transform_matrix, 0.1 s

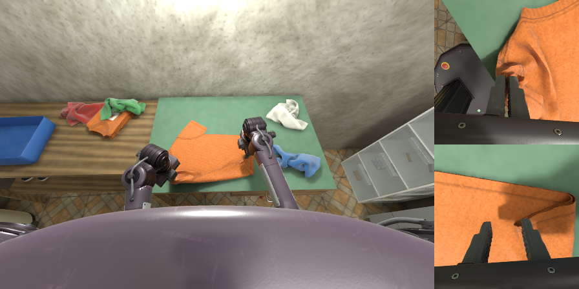R 470 -134 54, 1 0 -100, -98 -18 -1, 36. L 334 192 85, 0 0 -100, 85 -53 0, 4. Base. Head 0 60. Camera 120 0 741, 50 0 -87, 0 -100 0
right matrix: 0.178 -0.984 0.007 0.470 -0.984 -0.178 -0.001 -0.134 0.003 -0.007 -1.000 0.054; gripper: 0.036
left matrix: 0.533 0.846 0.000 0.334 0.846 -0.533 0.004 0.192 0.003 -0.002 -1.000 0.085; gripper: 0.004
base: 0.000 0.000 0.000
head: 0.001 1.048

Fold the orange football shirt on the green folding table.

right matrix: 0.263 -0.965 0.006 0.460 -0.965 -0.263 -0.001 -0.124 0.002 -0.006 -1.000 0.052
left matrix: 0.532 0.847 0.000 0.334 0.847 -0.532 0.004 0.192 0.004 -0.003 -1.000 0.085; gripper: 0.001
